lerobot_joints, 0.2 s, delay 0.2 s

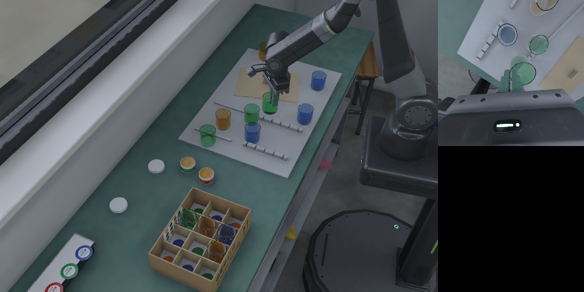R joints -3 35 100 -1 45 -32, 490 -45 985, 1 -1 -100, 58 -81 1, 4. Torso joints 535. Base. Camera 310 1194 2066, 20 -66 -72, -96 -28 -1
{"j1.pos": -3.0, "j2.pos": 34.8, "j3.pos": 100.1, "j4.pos": -0.9, "j5.pos": 44.8, "j6.pos": -31.9, "grip.pos": 4, "t1.pos": 535.2, "forward.pos": 0.0, "left.pos": 0.0, "turn_left.pos": 0.0}

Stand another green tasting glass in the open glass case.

{"j1.pos": -14.9, "j2.pos": 37.6, "j3.pos": 94.5, "j4.pos": -0.6, "j5.pos": 47.5, "j6.pos": -20.2, "grip.pos": 0, "t1.pos": 535.2, "forward.pos": 0.1, "left.pos": 0.1, "turn_left.pos": 0.0}
